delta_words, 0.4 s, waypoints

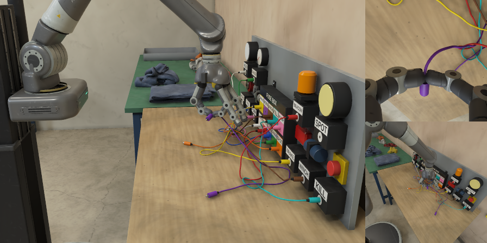R 96 381 1179, 3 100 -6, 87 -5 -49, 0, tips 0 -14 158, 30 97 176, 0 9 160, -30 102 174. Base. Camera 573, 0 32 95, 100 1 0

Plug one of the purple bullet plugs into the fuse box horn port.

R right 2 down 13 away 50 ccw 30t500510494i500499501m500485491r500505496
